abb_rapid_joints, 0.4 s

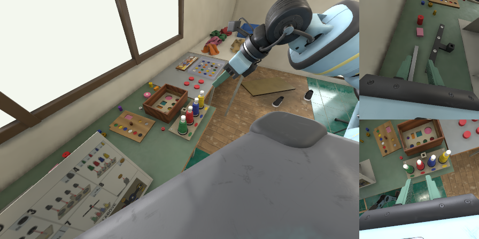R joints 106 86 -61 130 -85 81 20, 414 -353 1122, 45 20 -87, 42 -91 1, 32. L joints 85 79 -88 69 -29 61 -98, 487 509 895, 38 -68 -63, -87 -48 -1, 36. Torso joints 452. Base. Head -30 50. Camera 153 -38 1363, 56 -32 -77, -50 -87 0
T_ROB_R: MoveAbsJ [105.9,86.0,-61.1,129.7,-85.5,80.9,20.4], vmax, fine, tool0;
T_ROB_R: g_MoveTo 31.8;
T_ROB_L: MoveAbsJ [84.7,78.5,-87.6,69.5,-29.3,60.7,-98.5], vmax, fine, tool0;
T_ROB_L: g_MoveTo 36.2;
Set_torso [452.3];
Set_base [0.0,0.0,0.0];
Set_head [-30.1,50.0];

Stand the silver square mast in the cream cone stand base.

T_ROB_L: MoveAbsJ [86.2,76.7,-91.9,66.9,-26.6,59.9,-101.5], vmax, fine, tool0;
Set_head [-30.0,50.0];
